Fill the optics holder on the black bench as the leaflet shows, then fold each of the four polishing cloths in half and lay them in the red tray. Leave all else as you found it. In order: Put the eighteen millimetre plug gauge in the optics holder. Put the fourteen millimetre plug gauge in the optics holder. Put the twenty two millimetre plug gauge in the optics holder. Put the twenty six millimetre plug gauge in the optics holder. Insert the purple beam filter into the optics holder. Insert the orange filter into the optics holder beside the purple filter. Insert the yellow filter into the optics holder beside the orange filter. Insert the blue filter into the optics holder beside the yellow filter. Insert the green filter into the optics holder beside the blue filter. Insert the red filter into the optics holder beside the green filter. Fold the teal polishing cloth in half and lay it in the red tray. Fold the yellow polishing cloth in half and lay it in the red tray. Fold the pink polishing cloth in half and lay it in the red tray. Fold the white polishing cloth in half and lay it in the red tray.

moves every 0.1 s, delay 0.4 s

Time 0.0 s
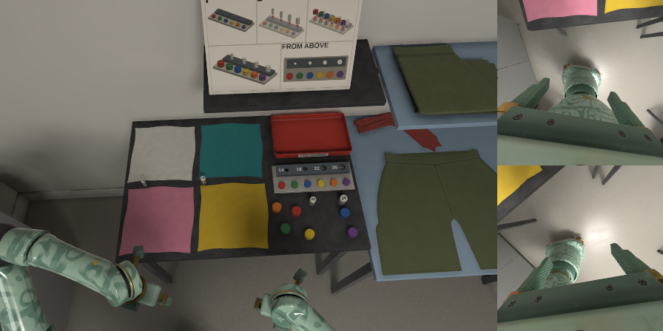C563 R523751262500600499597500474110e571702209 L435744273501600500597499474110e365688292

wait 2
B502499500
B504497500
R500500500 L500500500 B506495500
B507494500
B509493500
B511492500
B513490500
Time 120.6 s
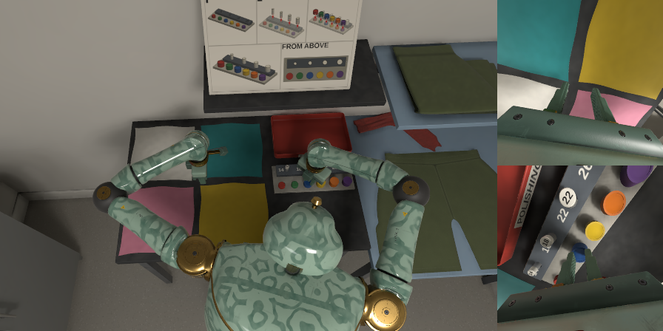C563 R558793379500600500575500434019e612715335 L460781380500600500506500400043e401732338

R499508499
R499508499
R499510499
hold
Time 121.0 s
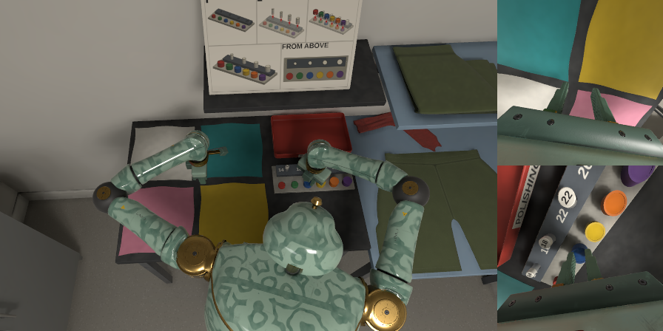C563 R558794379501600501575500434019e612716335 L460781380500600500506500400043e401731338

hold
R499505499
R499500499
R499494499499500501500
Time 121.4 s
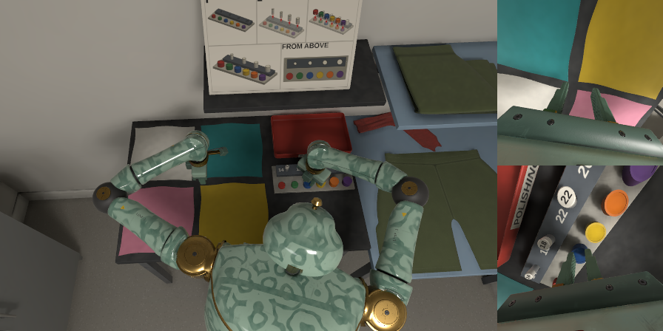C563 R558795379501600501575500434019e612716336 L460781379500600501506501400043e401731338

R498488498499500501506
R496487493
R493492485500500500515
R487495474
R481497464500500500510
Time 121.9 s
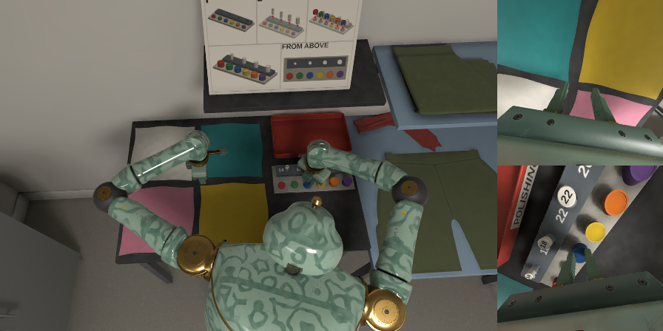C563 R558795379500600500575500434019e612716336 L460781380500600500506500400043e401732338

R477498458
R476499456
R477500456
R478501457
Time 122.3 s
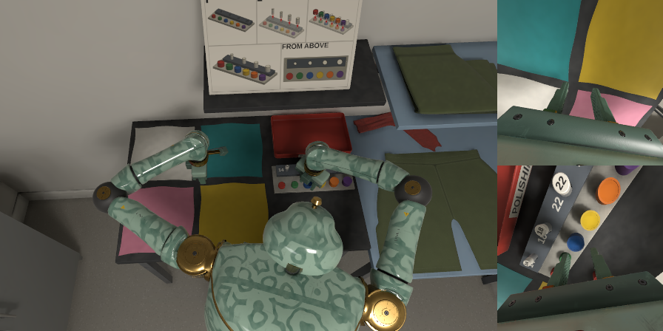C563 R556791375500600499575500434039e612712334 L460781380500600500506500400043e401732338

R477503457
R477505458500500501503
R480508464
R485511472
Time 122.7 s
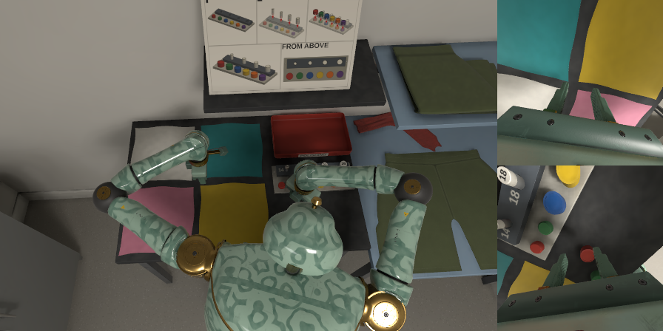C563 R546790358500600500575500434049e609706334 L460781380500600500506500400043e401732338

R492516484
R497520494499500500497
R499519499
R500515500
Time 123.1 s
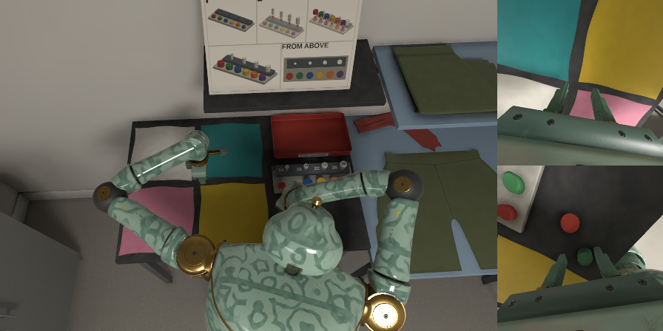C563 R536793338500600500575500434052e600702334 L460781380500600500506500400043e401732338

R500508499
hold
R500500500
hold
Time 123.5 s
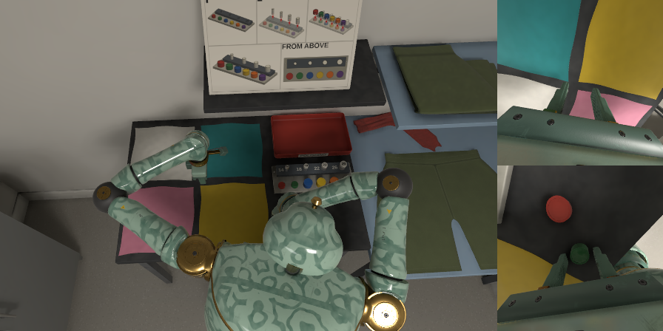C563 R534800334500600499575500434049e596706337 L460781380500600500506500400043e401732338

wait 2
R500499499500500500497
hold
R500499500500500500497
Re501502500
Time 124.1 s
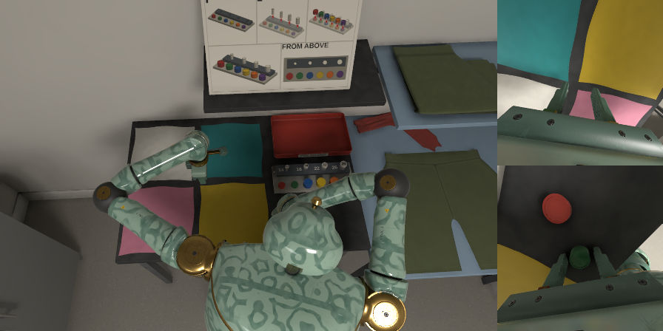C563 R534802334500600499575500434049e596708337 L460781380500600500506500400043e401732338

R500500500500500500497
R500500499
hold
R500499500501500500497
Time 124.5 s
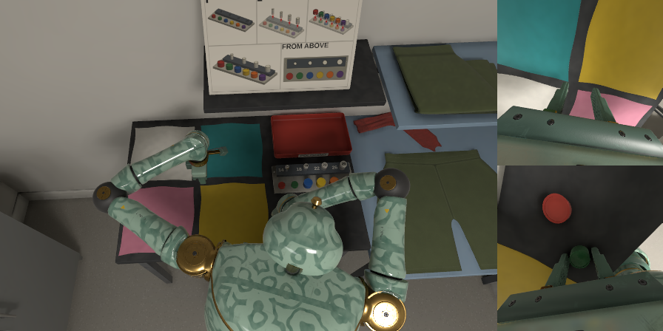C563 R534802334500600499575500434043e596708337 L460781380500600500506500400043e401732338

R500499499
R500499499500500500497
hold
R500500500500500500497
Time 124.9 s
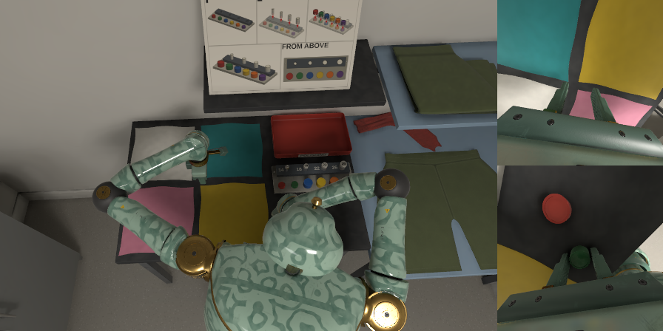C563 R534802334500600499575500434037e596708337 L460781380500600500506500400043e401731337

hold
R500500499500500500497
hold
hold
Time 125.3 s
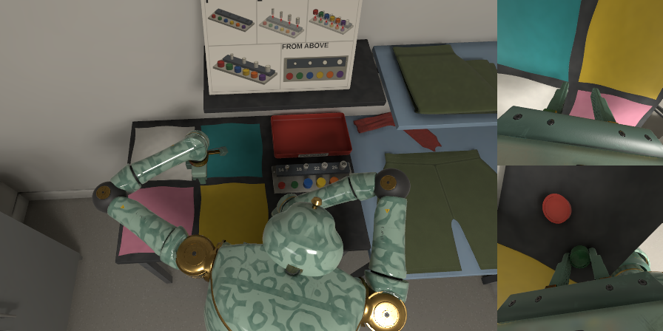C563 R534802334500600499575500434032e596708337 L460781380500600500506500400043e401731337

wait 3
R500492500
R501484501
R501479505501501500500
R503479509
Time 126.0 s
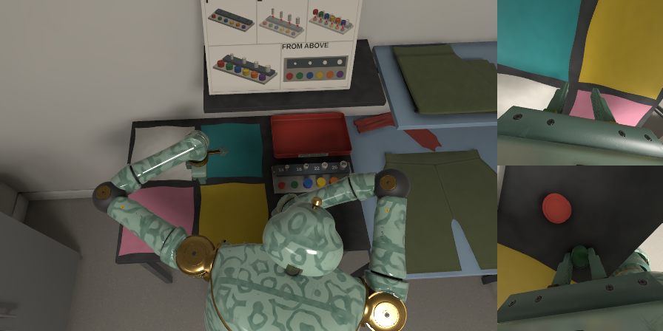C563 R534802334500600499575500434029e596708337 L460781380500600500506500400043e401731337

R505482519
R508488529
R510493538e512509501
R511495542e510511502
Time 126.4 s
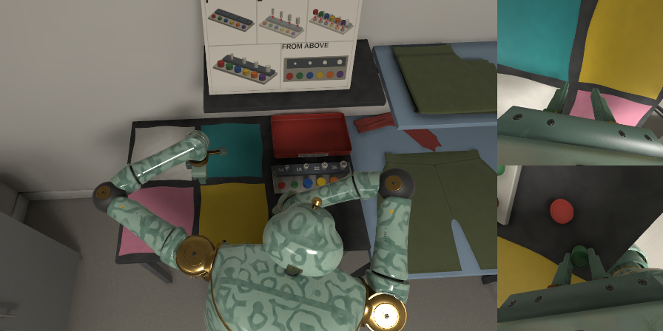C563 R534796336500600500574500433029e597704336 L460781380500600500506500400043e401731337

R511497541e506512503
R510498538e505512503
R509501537
R509504536
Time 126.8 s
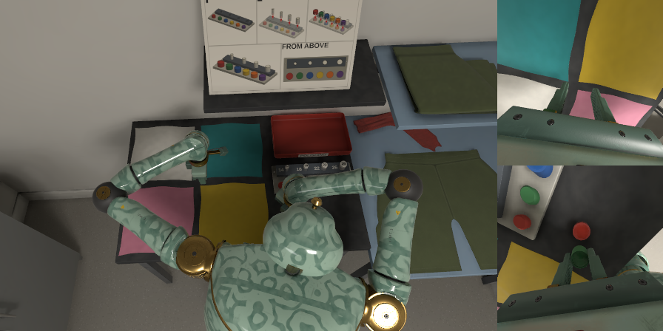C563 R538791349500600500574500433029e602704335 L460781380500600500506500400043e401731337

R509505534
R508505529
R505504522
R503503514
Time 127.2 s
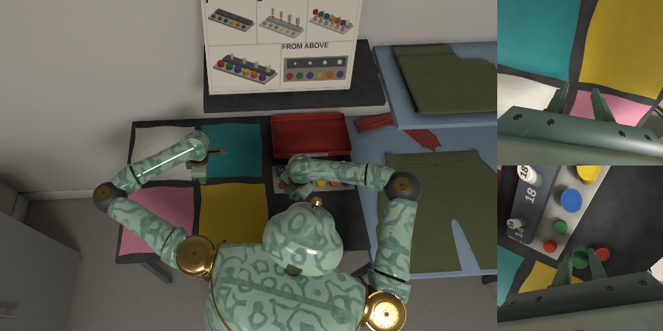C563 R542791365500600500574500433029e604709336 L460781380500600500506500400043e401731337

R502502506
hold
hold
hold
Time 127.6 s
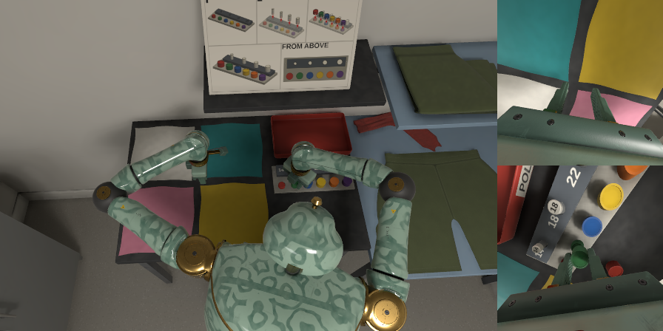C563 R545793377500600500574500433029e603715338 L460781380500600500506500400043e401731337

R499501500
R498502500
R498504500
R499504499
R500505499
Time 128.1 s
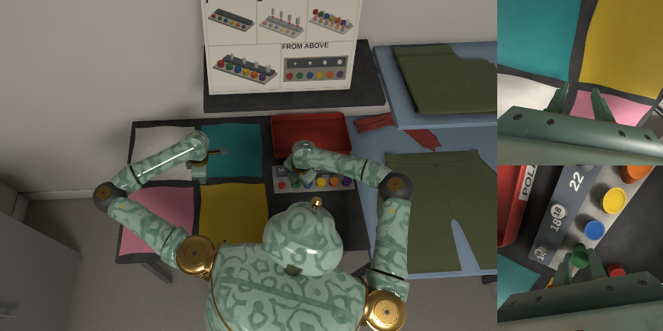C563 R545794377500600500574500433029e602716338 L460781380500600500506500400043e401731338

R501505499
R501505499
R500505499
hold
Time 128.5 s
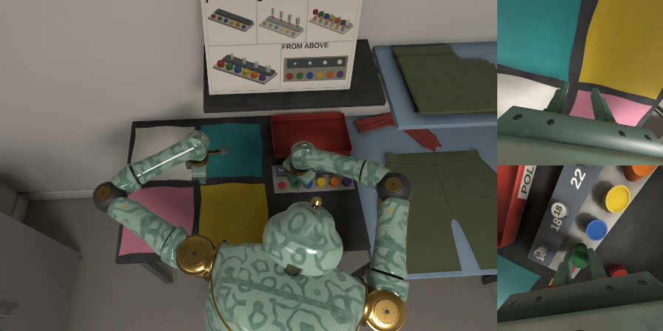C563 R544795378500600500574500433029e602717339 L460781380500600500506500400043e401731338

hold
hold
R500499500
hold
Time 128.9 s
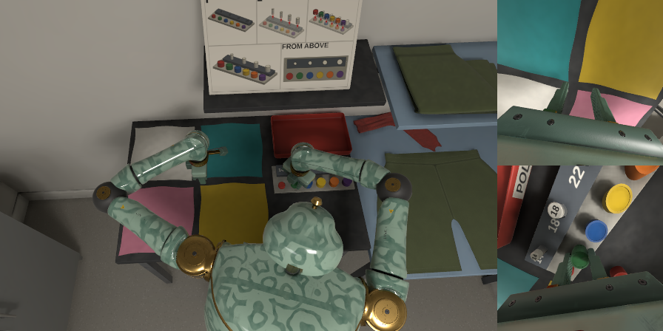C563 R545797377500600500574500433030e602718339 L460781380500600500506500400043e401731338

R500499500499500500500
R500499500498500502500
R500500500497500503500
R500500500496499504500
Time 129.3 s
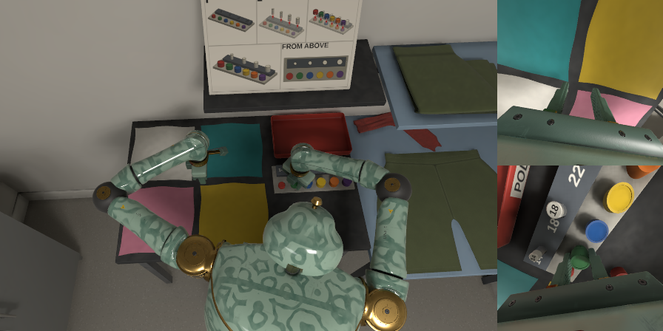C563 R544798377500600500574500433031e602718339 L460781380500600500506500400043e401731338

R500500500496499504500
R500500501496500504500
R500500501497500503500
R500500501498500502500
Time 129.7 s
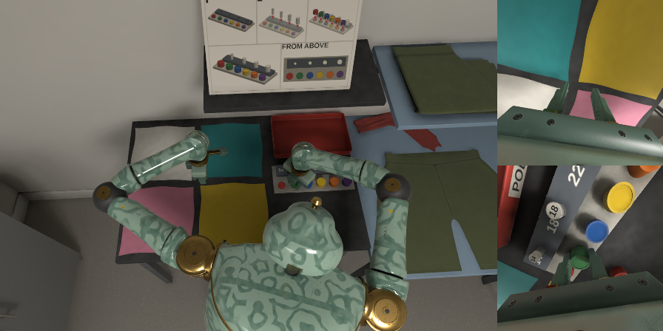C563 R544798377498600497574500433031e602719339 L460781380500600500506500400043e401731337

hold
hold
R500501500501500501500
hold
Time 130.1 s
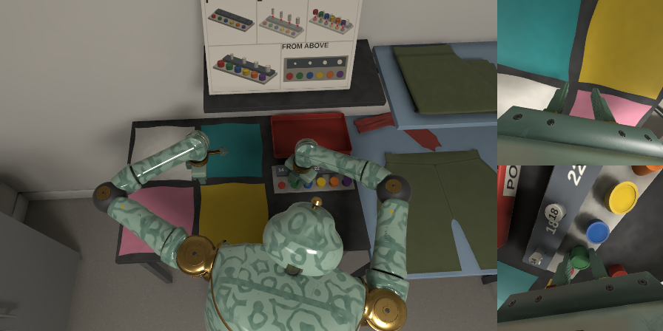C563 R544798377493599491574499433031e603722339 L460781380500600500506500400043e401731337

hold
R500500500500500500495
hold
hold
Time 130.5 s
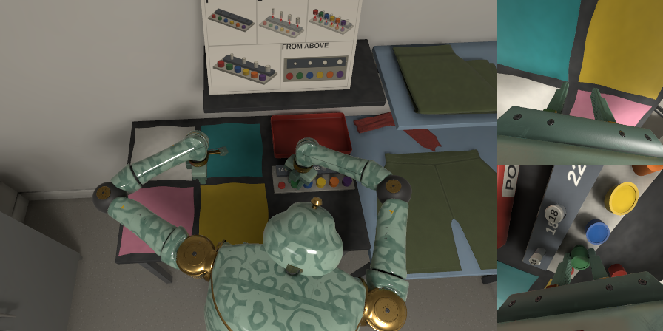C563 R545798377492599490574499433031e604722339 L460781380500600500506500400043e401731338

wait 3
R500502501
R501504501
R501505501
R501507501
hold
hold
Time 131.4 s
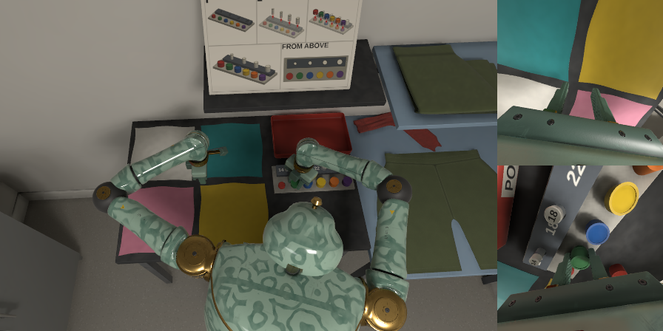C563 R545798377491599490574500433031e604722339 L460781380500600500506500400043e401731338

hold
hold
R500502501501499500512
R500499501501499499500
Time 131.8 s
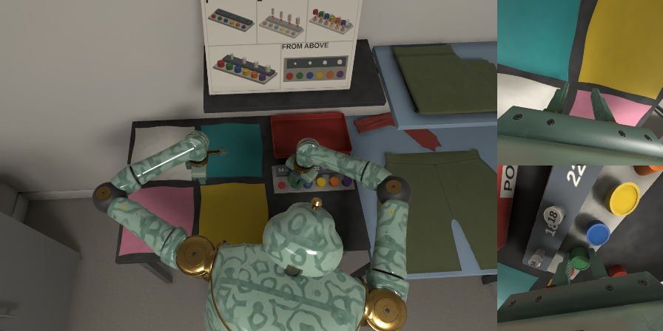C563 R545799378491599490574500433031e604723339 L460781379500600500506500400043e401731337

R500493501503499497500
R500485499506500495500
R501482499508500494500
R501484500507499494500
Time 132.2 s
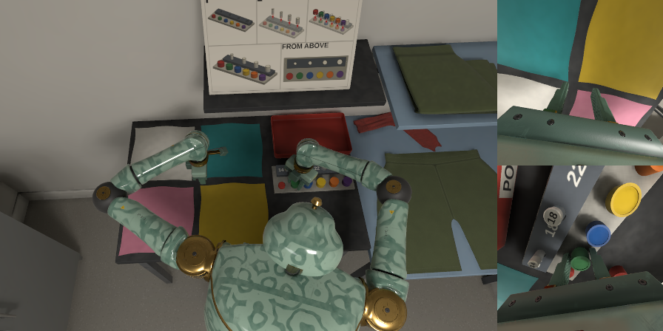C563 R545799378491599490574500433035e604723339 L460781380500600500506500400043e401731338

R501490500
hold
hold
hold
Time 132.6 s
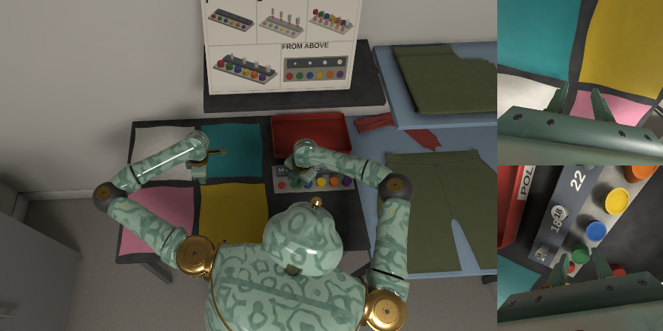C563 R545794378498600498575500433043e603718339 L460781380500600500506500400043e401731338

R499499499500500500476
hold
hold
R500500499
R500502499
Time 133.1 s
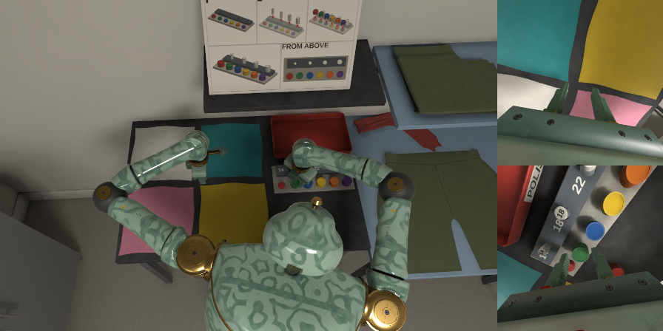C563 R545792378500600500575500434043e602715338 L460781380500600500506500400043e401731338

R500504499
R500505499
R500505500
R500506499
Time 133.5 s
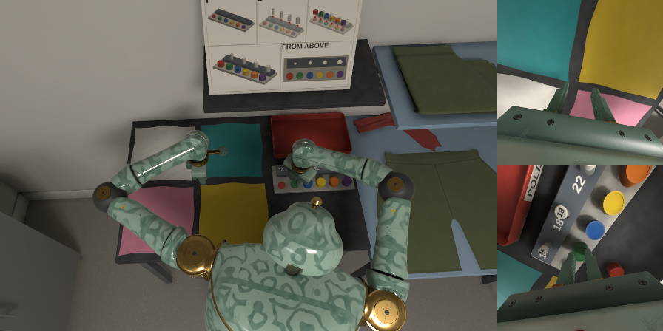C563 R545792378500600500575500434019e602715338 L460781380500600500506500400043e401731337

R500506499
R500506499
R500506499
R499507499500500500500
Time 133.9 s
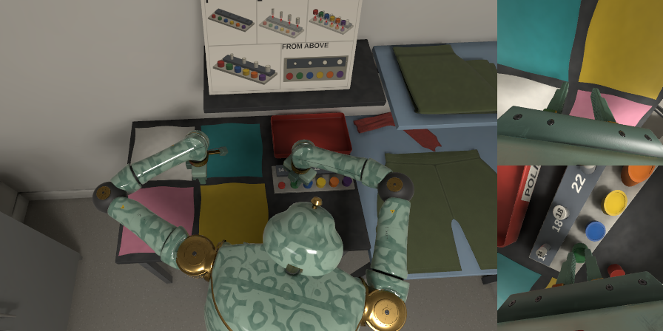C563 R545794378500600500575500434019e602716338 L460781380500600500506500400043e401731338

R499509499
hold
hold
R500505499
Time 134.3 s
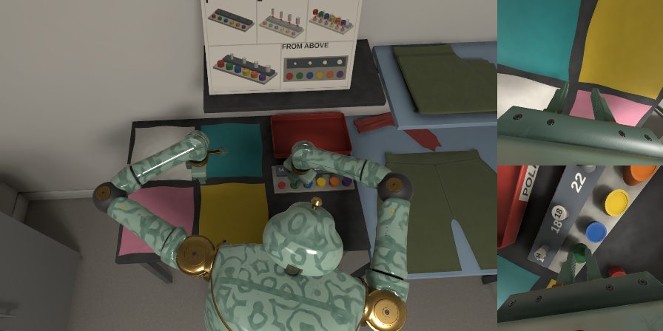C563 R545795378500600501575500434019e602717339 L460781380500600500506500400043e401731337

R500500499
R499493499
R499487496500501501519
R500486486
R500491474500500500528
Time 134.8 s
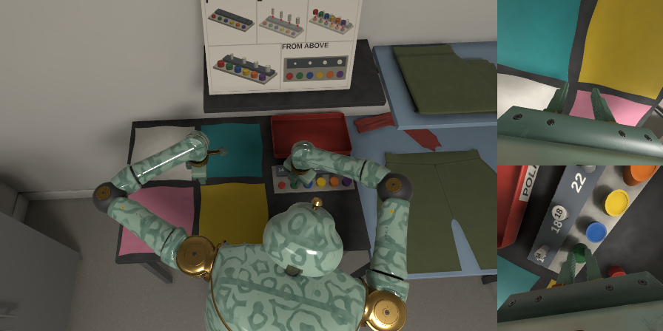C563 R545795378500600500575500434019e602717339 L460781380500600500506500400043e401731338

R500496462
R500499454
R500506453
R500513457
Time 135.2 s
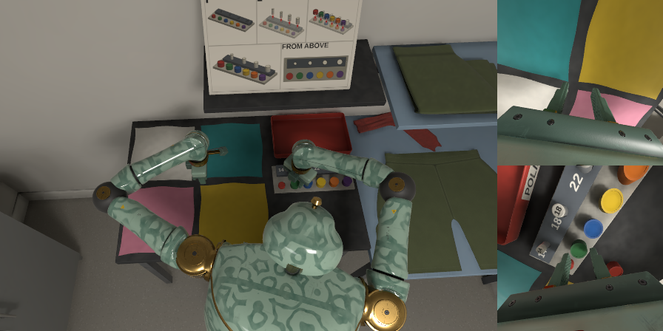C563 R545791376500600500574500433038e603714338 L460781380500600500506500400043e401731337

R500519473
R500522487499500500497
R500521496
R500516499
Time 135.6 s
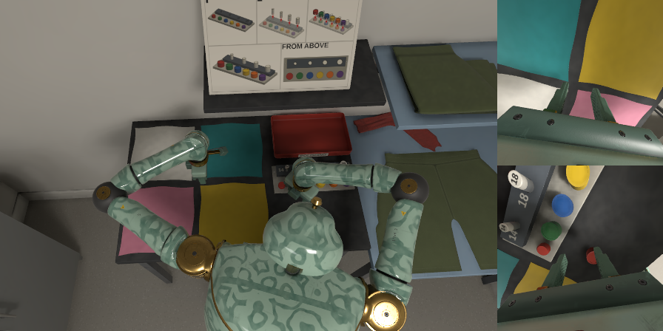C563 R545791361500600501575500434051e608708334 L460781380500600500506500400043e401731337

R500509500
hold
hold
hold
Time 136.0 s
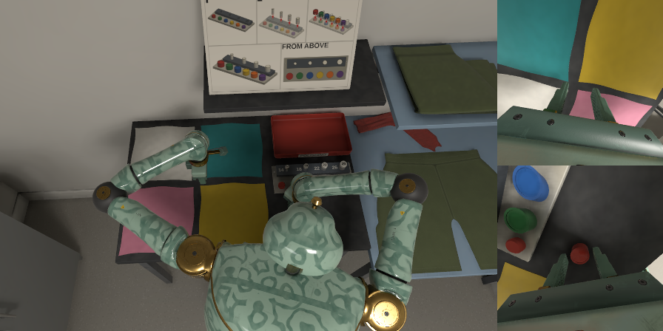C563 R545799351500600500575500434048e608711335 L460781380500600500506500400043e401731337

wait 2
R500499500500500500497
hold
R500500500500500500497
R500500499
hold
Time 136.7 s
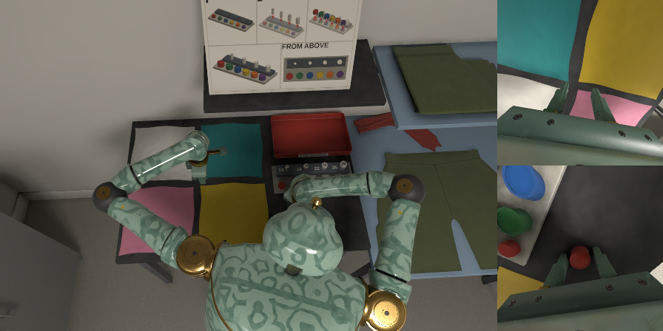C563 R545802351500600500575500434048e608713336 L460781380500600500506500400043e401731338

hold
R500499500500500500497
hold
R500500500500500500497
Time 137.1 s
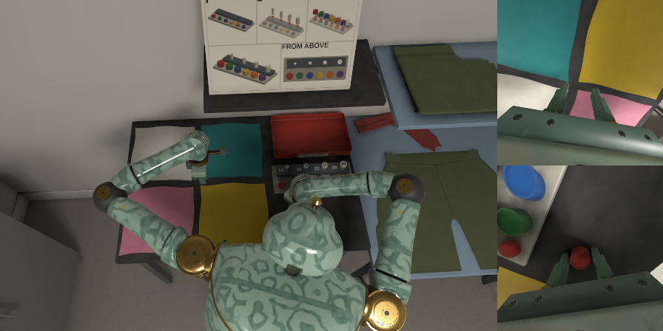C563 R545802351500600500575500434042e608713336 L460781380500600500506500400043e401731338

R500500499
R500500499500500500497
hold
R500499500500500500497
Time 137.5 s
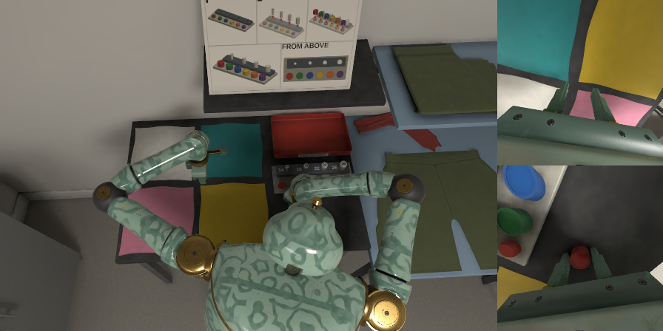C563 R545802351500600500575500434036e608713336 L460781380500600500506500400043e401731338

hold
R500499499500500500497
hold
hold
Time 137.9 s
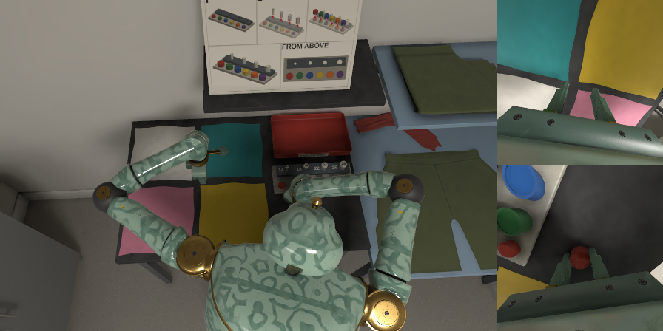C563 R545802351500600500575500434033e608713336 L460781380500600500506500400043e401731338

R500500500
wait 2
R500492500
R499484501501500500500
R497478504
R495477510
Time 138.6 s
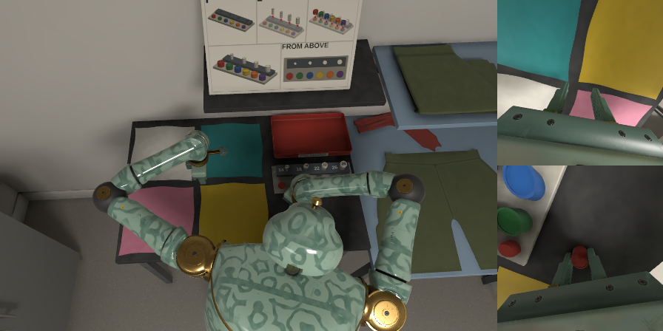C563 R545802351500600499575500434028e608713336 L460781380500600500506500400043e401731338

R490481521
R485486532
R482493536
R483499535
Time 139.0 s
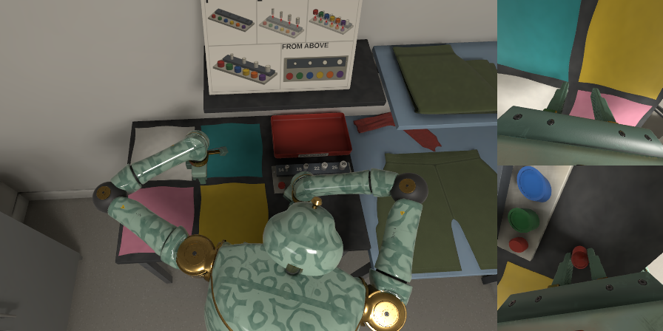C563 R545797352500600500575500434028e608709335 L460781380500600500506500400043e401731338

R485503531
R487506528
R490507521
R493506513
